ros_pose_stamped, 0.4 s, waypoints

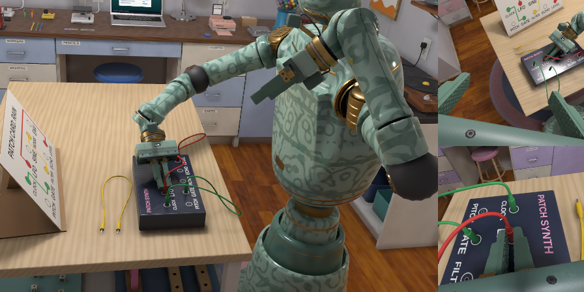R 503 52 871, -7 83 -56, 100 9 0, 9. L 358 287 1227, 63 -27 -73, -62 -74 -26, 110. Base. Camera 762 1135 1604, -31 -82 -48, -95 29 10
right_pose: {position: {x: 0.5033, y: 0.0519, z: 0.8709}, orientation: {x: -0.596, y: -0.650, z: -0.320, w: 0.347}}
right_gripper: {position: 0.0086}
left_pose: {position: {x: 0.3583, y: 0.2868, z: 1.2273}, orientation: {x: 0.858, y: -0.361, z: 0.366, w: 0.001}}
left_gripper: {position: 0.1100}
base: {forward: 0.0000, left: 0.0000, turn_left: 0.000}

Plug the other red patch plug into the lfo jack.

right_pose: {position: {x: 0.5032, y: 0.0506, z: 0.8653}, orientation: {x: -0.600, y: -0.653, z: -0.312, w: 0.341}}
right_gripper: {position: 0.0004}
left_pose: {position: {x: 0.3598, y: 0.2873, z: 1.2268}, orientation: {x: 0.858, y: -0.360, z: 0.366, w: 0.002}}
base: {forward: 0.0000, left: -0.0001, turn_left: 0.000}
